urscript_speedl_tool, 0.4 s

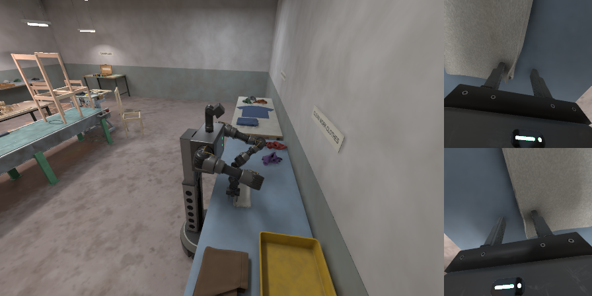R 113 1159 1123, 1 100 0, 99 -1 -17, 55. L 147 1158 1337, 1 100 0, -99 1 17, 54. Base. Camera 1180, 1 50 86, 100 -2 0

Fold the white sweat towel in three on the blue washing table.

speedl(in_tool([-0.002, -0.004, -0.026, 0.00, 0.00, 0.00]), a=5) # right
rq_move(129) # right
speedl(in_tool([-0.002, 0.003, -0.024, 0.00, 0.00, 0.00]), a=5) # left
rq_move(130) # left
set_base([0.000, 0.000, 0.000])
